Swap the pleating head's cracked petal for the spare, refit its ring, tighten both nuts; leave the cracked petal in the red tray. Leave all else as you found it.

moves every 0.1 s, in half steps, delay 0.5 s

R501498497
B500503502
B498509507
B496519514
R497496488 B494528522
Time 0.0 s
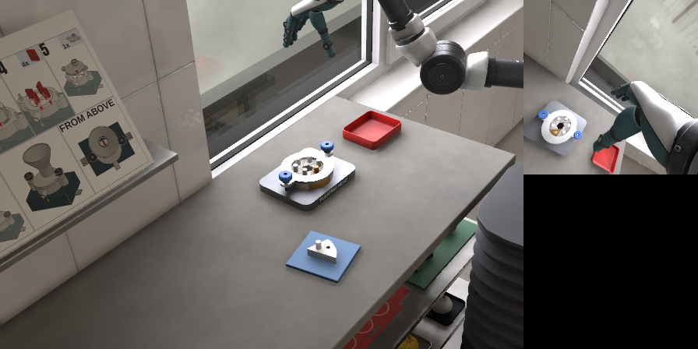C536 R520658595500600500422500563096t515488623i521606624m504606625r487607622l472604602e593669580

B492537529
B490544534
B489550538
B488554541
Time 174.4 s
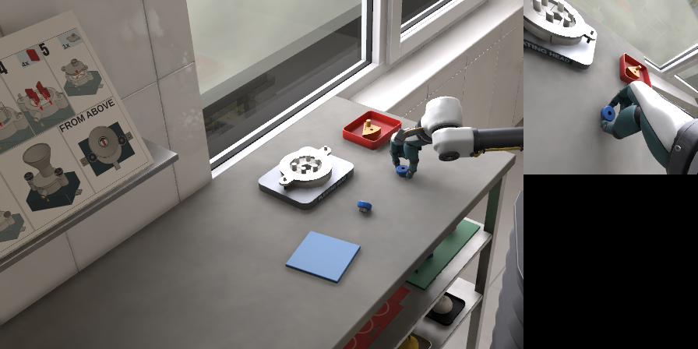C536 R574737582500600500453500588015t515526624i515567625m506544564r490543557l478541552e664689537

R435452520500470500500
R416452525500464500500
R409454528500462500500
R404458530500460500500i501491498m500501499r500500499l500500499
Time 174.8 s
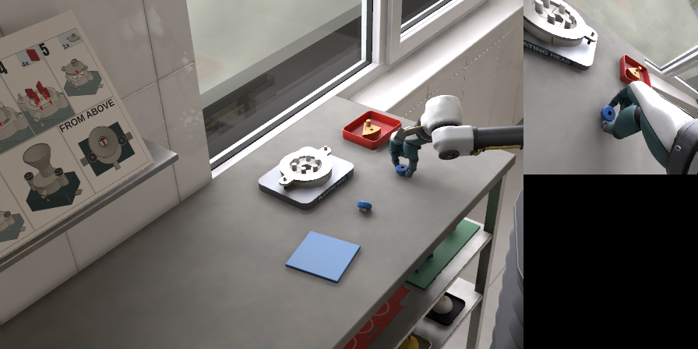C536 R573736582500600500451500587015t514526624i515568625m506544564r490543557l478541552e664688538

R406460531502460501500t501511497i501489497
R403464531502460501500t502513497i502487497
R407468529502462501500t502515496i503485496
R416478525502466501500t502517495i503484495
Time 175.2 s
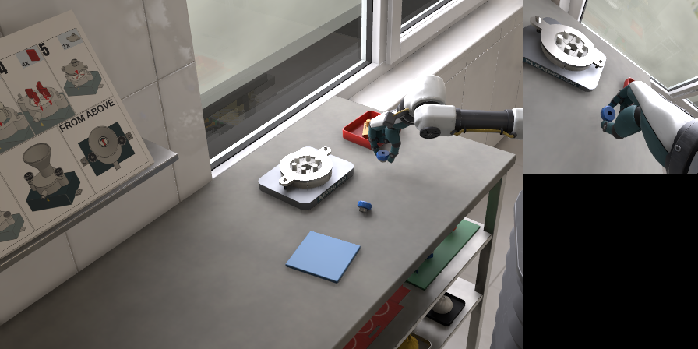C536 R560727587500600500434500575015t514526624i515568625m506544564r490543557l478541552e656687543

R430488522502470501500t501519495i502482495
R453502514502480501500t501518495
R477510508502488501500
R496512500
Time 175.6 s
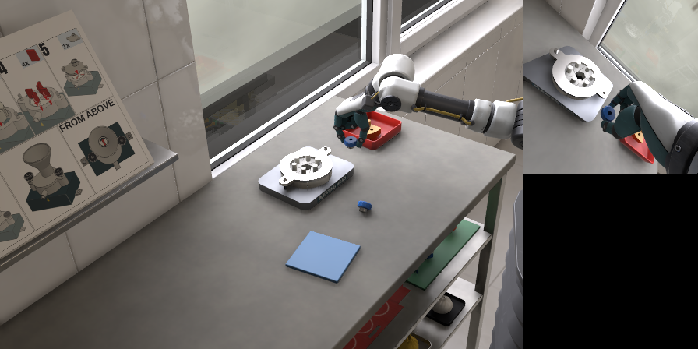C536 R541720593500600499416500555015t515526624i515567625m506545563r490543556l478541551e635688544

R501506498t501512497i502487497
R502502497t501507498i502492498
hold
hold
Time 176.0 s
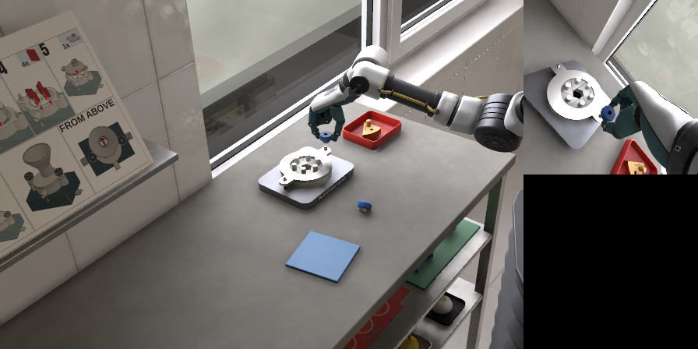C536 R529719598500600500408500539014t515527624i515567625m506545563r490543556l478541551e616685543

Ri501492498
hold
hold
hold
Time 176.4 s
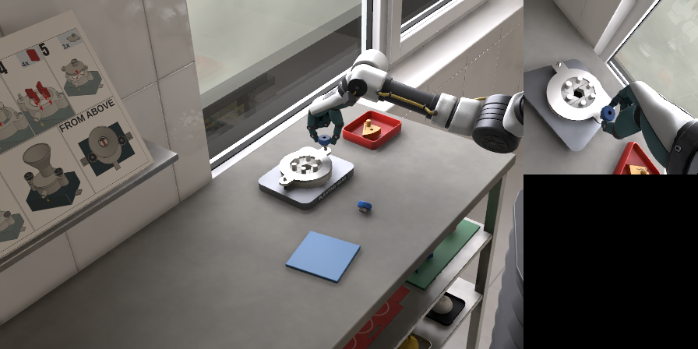C536 R528721598499600500407499538015t515526624i515567625m506545563r490543556l478541551e615685542

R504494498
R506494497
hold
hold
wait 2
